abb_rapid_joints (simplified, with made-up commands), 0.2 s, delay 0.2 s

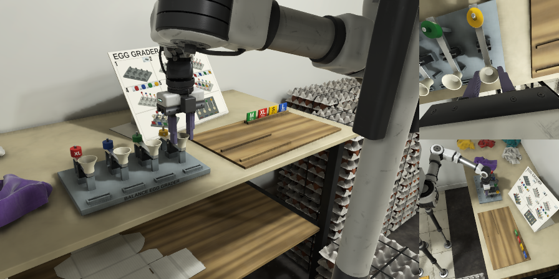R joints -92 104 101 116 82 74 -33, 600 258 93, 0 0 -100, 20 -98 0, 37. Torso joints 650. Base. Camera -153 518 423, 84 -38 -39, -41 -91 1
MoveAbsJ [-91.7,104.1,101.3,115.6,81.7,74.0,-33.0], v10, fine, tool0;
g_MoveTo 37.0;
Set_torso [649.8];
Set_base [0.0,0.0,0.0];

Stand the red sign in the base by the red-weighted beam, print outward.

g_MoveTo 51.0;
